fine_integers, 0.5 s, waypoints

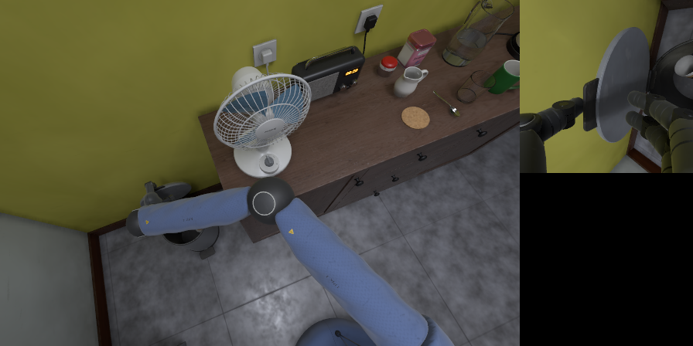R 1112 -416 598, 53 -43 -73, -55 48 -68, 56, tips 0 -40 176, 15 38 178, -15 38 178. Camera 514 -309 1615, 20 -34 -92, -91 -40 -5
111167,-41593,59752,-11124,24147,-9332,5608,0,-4024,17636,1517,3821,17812,-1517,3847,17798

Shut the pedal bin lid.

102561,-34118,56175,-10901,24080,-10309,5628,0,-3996,17631,1517,3844,17895,-1517,3858,17802
